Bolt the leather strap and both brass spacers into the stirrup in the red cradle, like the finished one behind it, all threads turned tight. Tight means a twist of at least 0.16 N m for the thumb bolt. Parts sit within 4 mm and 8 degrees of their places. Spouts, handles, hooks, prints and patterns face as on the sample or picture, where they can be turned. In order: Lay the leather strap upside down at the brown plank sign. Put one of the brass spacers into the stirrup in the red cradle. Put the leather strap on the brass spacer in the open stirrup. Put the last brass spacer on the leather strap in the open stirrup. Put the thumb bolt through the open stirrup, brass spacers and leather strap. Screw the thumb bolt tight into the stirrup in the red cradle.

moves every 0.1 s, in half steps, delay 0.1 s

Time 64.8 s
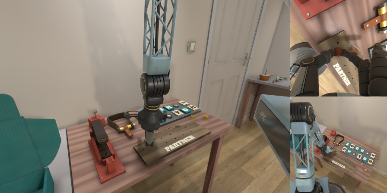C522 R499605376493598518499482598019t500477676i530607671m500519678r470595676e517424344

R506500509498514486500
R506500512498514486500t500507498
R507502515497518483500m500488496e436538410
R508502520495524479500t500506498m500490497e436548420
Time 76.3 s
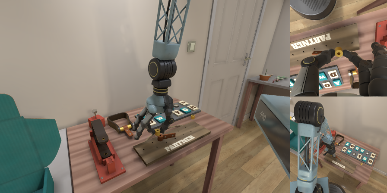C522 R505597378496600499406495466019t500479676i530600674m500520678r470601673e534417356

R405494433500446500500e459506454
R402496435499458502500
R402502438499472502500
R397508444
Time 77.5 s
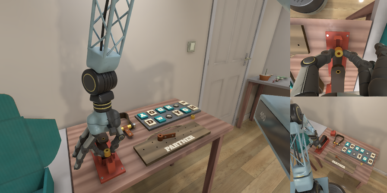C522 R459601355496600497413495451019t500479676i530606670m500520678r470608670e509428335

Rt500504499i500499501m500494498r500499500
R500498500500500500500i500502499r500502499
Ri500504498r500504498
R500500500i500504498r500503498
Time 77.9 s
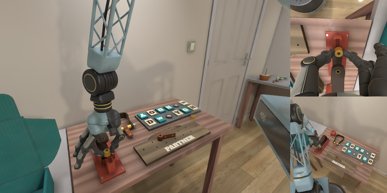C522 R459601355496600498413495452019t500478676i530607670m500521678r470608670e509428335

R498506506
R494514513
R486526527i500501499r500502499
R482536536
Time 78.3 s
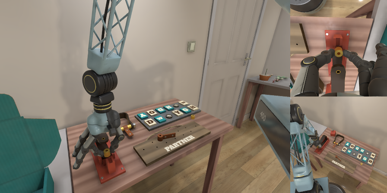C522 R457603357496600498413495452019t500478676i530610668m500521678r470609669e507430338

R481532538
R481524533497500500500
R487514525
R492510519
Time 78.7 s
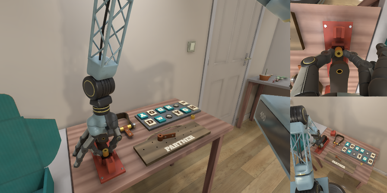C522 R454609364496600496413495452019t500478676i530610668m500521678r470610668e504436344

R495504507502500501500
hold
hold
hold
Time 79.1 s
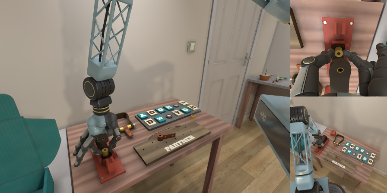C522 R453609365496600497413495452019t500478676i530610668m500521678r470610668e504437344

hold
Rt500502499m500497499
Rt500499500m500499500
Rm500501500
Rt500499500
R500500500499500502500t500499500m500501500
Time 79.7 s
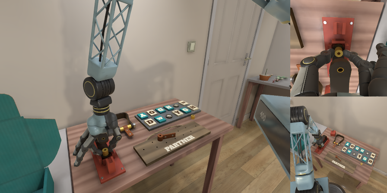C522 R453609365496600497413495452022t500477676i530610668m500522679r470610668e504437344

Rt500498500m500501500
Rt500494500i500501499m500505500r500501499
Rt500493500i500507495m500506500r500507495
R506498492i500510493r500511492
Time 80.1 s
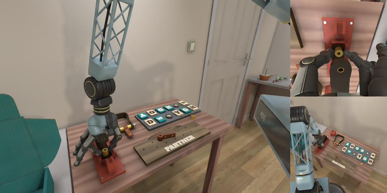C522 R453609365495600497413494452029t500473676i530612667m500526679r470612667e504437345

R511494481501500498500i500509493m500502499r500511492
R523486465501498498500t500499499i500508494r500508494
R534478456501492498500i500506496
R551464477500472500500i500504497r500502498e536458494
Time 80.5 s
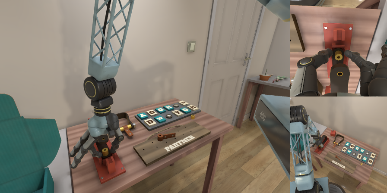C522 R457607359496600497414495450034t500470676i530623658m500527678r470623659e506433341

R566456510500450500500r500502498
R580466542500436500500
R590484557501430498500i500503497
R592500563500432497500
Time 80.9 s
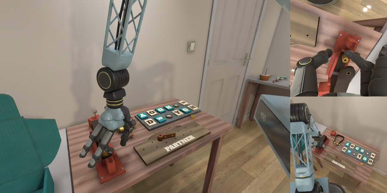C522 R472601364497600496440495420034t500470676i530622660m500527678r470624657e518425349

R592506563500436497500
R592510563500442500500
R594512562500448500500
R592512560500452500500
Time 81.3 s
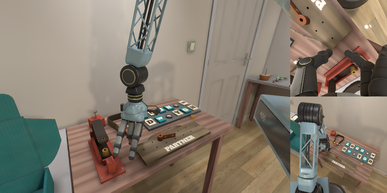C522 R491602377499600495478495403034t500470676i530622659m500527678r470625657e530425365

R594512562501456498500
R593512559501460498500
R591512558500464500500
R582510554500468500500
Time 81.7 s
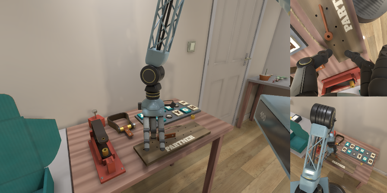C522 R509605389500600495507495400034t500470676i530622659m500527678r470625657e543426377

R569510544500472500500e542504535
R547506531501480498500e525502520
R529504518501488498500e515502510
R515502510
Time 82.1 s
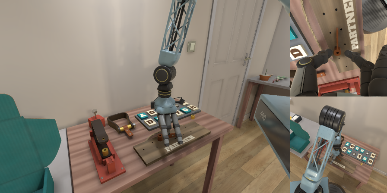C522 R520606396501600495523495403034t500470676i530622659m500527678r470625657e550426383

R505500503
hold
hold
hold
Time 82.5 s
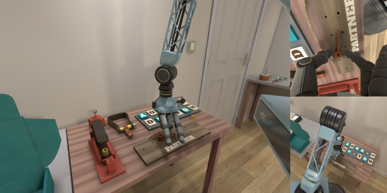C522 R521606396501600496523495403034t500470676i530622659m500527678r470625657e550426383

R500510500500502500500t500503500i500503498m500497500
R501522498t500506500m500494500
R501536498500504500500t500509500m500496500
R501540498t500504500m500496500
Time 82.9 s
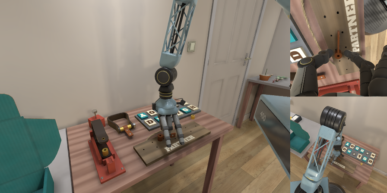C522 R521610396501600496522495402026t500475676i530624657m500523678r470625657e548429385

R501536498t500504500m500496500
R498526499t500503500m500496500
R500514500t500501500m500499500
Rt500504499i500496503m500495498r500496503
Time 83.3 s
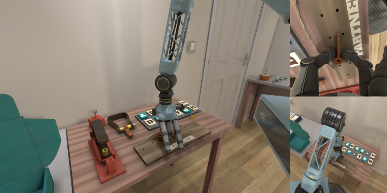C522 R521616396501600496521495402018t500478676i530625657m500520678r470625657e544434387

Rt500501500i500501500m500498500r500501500
Rt500502499i500499501m500497499r500499501
Rt500503499i500495504m500495499r500495504
Rt500502501i500501499m500499501r500501499
Rt500503501i500502498m500498501
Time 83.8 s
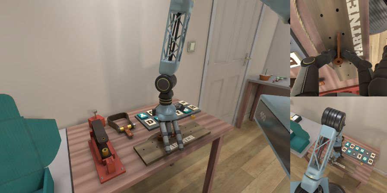C522 R521616396501600496521496402011t500481675i530621660m500515676r470621660e544434387

Rm500498501
Rt500504500m500496500
Rt500505500m500496500
Rm500496500
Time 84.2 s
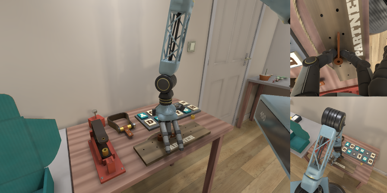C522 R521616396501600496521496402006t500484676i530624657m500513678r470624657e544434387

Rt500505500m500496500
Rt500501499i500499501m500497498r500500501
Rt500504498i500496504m500492497r500496504
Rt500506497i500493506m500489495r500493506
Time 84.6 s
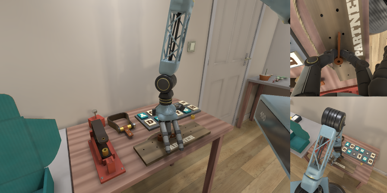C522 R521616396501600496521496402003t500486676i530624657m500512678r470625657e544434387

R500494500i500492506r500493506
R500484500t500507497i500492506m500489495r500492506
R493468493500506500500i500492506r500492506
R478454479500516500500i500492505m500489496r500492506
